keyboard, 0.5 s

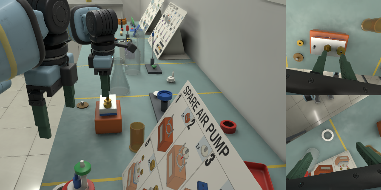R -171 287 468, 0 100 0, 15 0 99, 110. L -110 356 738, 1 100 0, 2 0 -100, 32. Base. Camera 494, 1 45 89, 100 -2 0

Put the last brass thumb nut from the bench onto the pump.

L> a20 f6 w74 q50
